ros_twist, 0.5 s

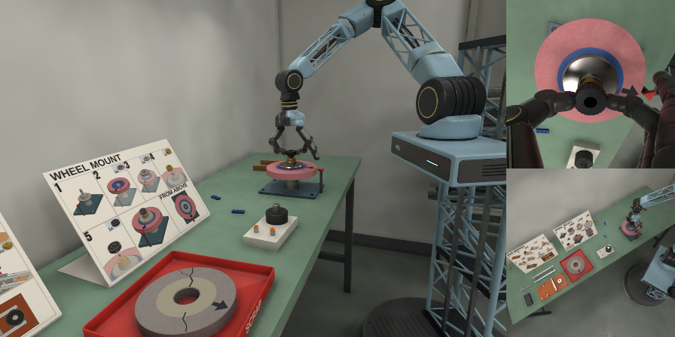R 503 -257 152, 0 -1 -100, -97 23 0, 36, tips 0 -31 157, 30 95 176, 0 28 160, -30 100 175. Camera 636 943 439, 2 -96 -27, -100 0 -6

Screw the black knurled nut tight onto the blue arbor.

twist: {linear: {x: 0.001, y: 0.000, z: 0.000}, angular: {x: -0.01, y: 0.00, z: -1.47}}
gripper: {position: 0.021}
thumb: {thumb_x: 0.000, thumb_y: 0.000, thumb_z: 0.000}
index: {index_x: 0.000, index_y: 0.000, index_z: 0.000}
middle: {middle_x: 0.000, middle_y: 0.000, middle_z: 0.000}
ring: {ring_x: 0.000, ring_y: 0.000, ring_z: 0.000}
